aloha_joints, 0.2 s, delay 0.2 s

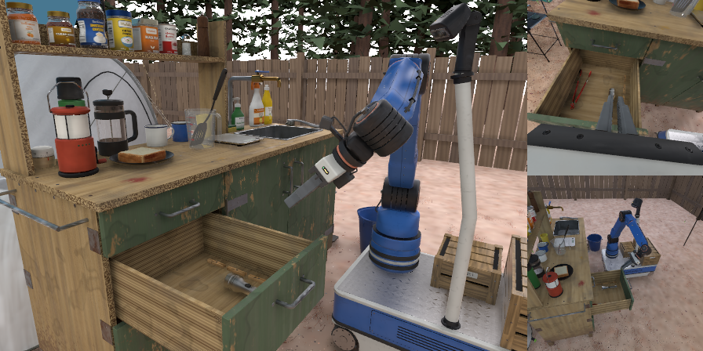R joints -98 28 79 -45 83 -72, 350 713 312, 71 0 -70, 1 -100 0, 10. Camera -41 1417 600, 54 -80 -27, -83 -56 1
[-1.718, 0.494, 1.384, -0.793, 1.455, -1.256, 0.08]

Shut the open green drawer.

[-1.745, 0.612, 1.286, -0.668, 1.420, -1.239, 0.00]
